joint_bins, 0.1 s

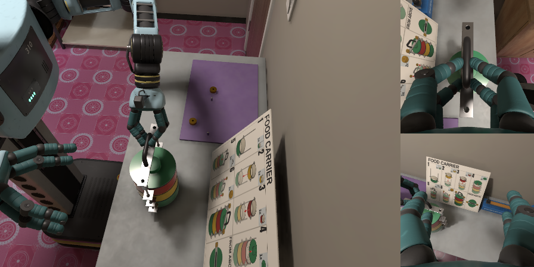R joints 7 64 59 140 -90 97 -75, 371 -345 453, 87 17 -46, 25 -96 12, 112, tips 19 -66 131, 19 66 131, -19 66 131, -19 -66 131. L joints 94 18 -84 94 -77 60 -106, 447 -127 268, 3 -62 -79, -100 -1 -3, 5, tips 19 9 130, 19 -12 130, -19 -11 130, -19 10 130. Torso joints 690. Base. Camera 616 -524 916, -5 55 -83, 100 10 0

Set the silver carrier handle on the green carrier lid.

128 128 128 128 128 128 128 255 128 128 128 128 128 128 128 128 128 128 128 128 127 129 127 129 127 127 128 0 128 128 128 128 128 128 128 128 128 128 128 128 128 128 128 128
